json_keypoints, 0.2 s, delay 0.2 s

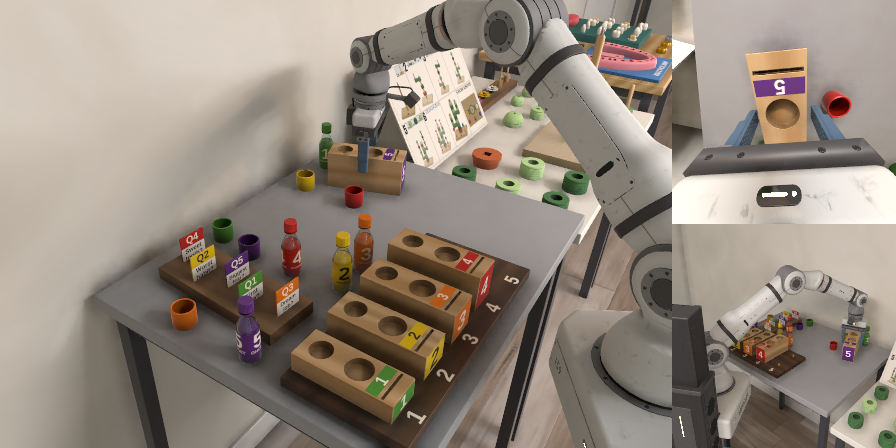R 469 -542 846, 0 0 -100, 19 98 0, 76. Base. Camera 471 610 1417, 5 -84 -54, -100 -6 1
{"arm": {"points": [469.0, -541.5, 965.6, 459.9, -588.8, 845.7, 478.2, -494.6, 845.5]}, "base": [0.0, 0.0, 0.000]}

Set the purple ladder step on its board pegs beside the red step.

{"arm": {"points": [469.1, -541.4, 965.4, 462.4, -576.1, 845.4, 475.8, -507.4, 845.3]}}
